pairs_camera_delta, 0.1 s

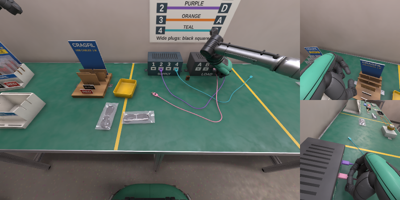R 353 -148 581, 8 27 96, 98 15 -13, 0, tips 18 41 107, 19 51 108, 7 45 63, -10 43 56, -22 42 51. L -336 -226 281, 34 39 86, 63 59 -51, 5, tips 17 -32 107, 18 -61 108, 6 -44 74, -10 -40 66, -22 -39 59. Base. Head 0 35. Camera 389, 0 -65 -76

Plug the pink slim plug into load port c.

R: position x=+0 y=-2 z=+2 rotation rx=+0.0 ry=-0.1 rz=+0.1 thumb thumb_x=+0 thumb_y=-6 thumb_z=+0 index index_x=-1 index_y=+7 index_z=-1 middle middle_x=-1 middle_y=-1 middle_z=+8 ring ring_x=+0 ring_y=-2 ring_z=+5 little little_x=+0 little_y=-2 little_z=+5 | L: position x=+0 y=-1 z=+2 rotation rx=-0.1 ry=+0.0 rz=+0.0 grip=+1 thumb thumb_x=+1 thumb_y=+0 thumb_z=+0 index index_x=+0 index_y=-1 index_z=+0 middle middle_x=+0 middle_y=+0 middle_z=+0 ring ring_x=+0 ring_y=+0 ring_z=+0 little little_x=+1 little_y=+0 little_z=+0 | base forward=+0 left=+0 turn_left=+0.0
